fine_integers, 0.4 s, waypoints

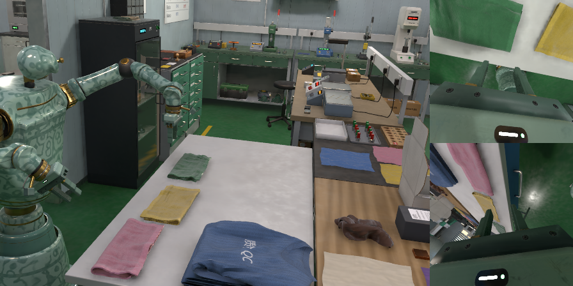R 419 -274 943, 55 40 -74, -79 -3 -61, 39. L 587 284 978, -1 -1 -100, 0 -100 1, 54. Base. Camera 1112 -1409 1599, -18 92 -34, 98 21 5
41888,-27419,94268,-18438,15545,-2274,3863,58723,28409,97844,31309,19,-155,5412,0,0,0

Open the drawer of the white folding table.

41985,-27097,93454,-18529,15641,-2180,3216,58713,28321,97837,31309,20,-164,5412,-45,51,3
